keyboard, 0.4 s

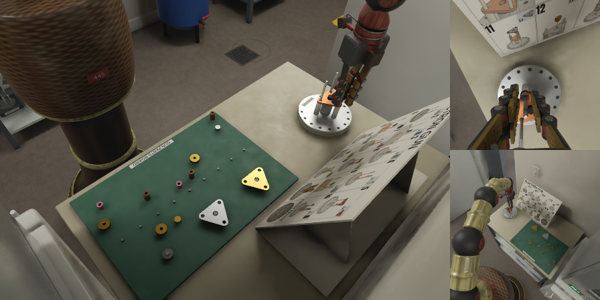R 317 566 637, -1 100 0, -91 -1 -42, 20. Base. Camera 666, 2 78 63, 100 -2 0

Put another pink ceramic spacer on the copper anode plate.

> a1 r1
